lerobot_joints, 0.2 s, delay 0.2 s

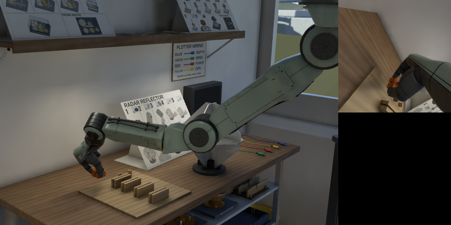R joints 33 43 51 -38 -68 19, 625 -504 74, -38 -27 -88, 58 -82 0, 17, tips 20 31 148, 21 80 150, 8 54 76, -13 52 68. Torso joints 705. Base. Camera 745 990 651, -25 -94 -23, -97 25 2
{"j1.pos": 32.7, "j2.pos": 43.3, "j3.pos": 50.7, "j4.pos": -38.1, "j5.pos": -68.4, "j6.pos": 18.7, "grip.pos": 15, "thumb_x.pos": 19.7, "thumb_y.pos": 30.6, "thumb_z.pos": 148.2, "index_x.pos": 20.7, "index_y.pos": 79.7, "index_z.pos": 149.7, "middle_x.pos": 8.1, "middle_y.pos": 54.0, "middle_z.pos": 75.9, "ring_x.pos": -13.4, "ring_y.pos": 52.0, "ring_z.pos": 67.7, "t1.pos": 704.5, "forward.pos": 0.0, "left.pos": 0.0, "turn_left.pos": 0.0}

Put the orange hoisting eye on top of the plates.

{"j1.pos": 36.6, "j2.pos": 38.2, "j3.pos": 70.4, "j4.pos": -33.5, "j5.pos": -77.7, "j6.pos": 5.7, "grip.pos": 2, "thumb_x.pos": 21.5, "thumb_y.pos": 49.0, "thumb_z.pos": 143.4, "index_x.pos": 23.4, "index_y.pos": 62.0, "index_z.pos": 144.3, "middle_x.pos": 8.1, "middle_y.pos": 53.7, "middle_z.pos": 76.1, "ring_x.pos": -13.4, "ring_y.pos": 52.0, "ring_z.pos": 67.7, "t1.pos": 704.5, "forward.pos": 0.0, "left.pos": 0.0, "turn_left.pos": 0.0}
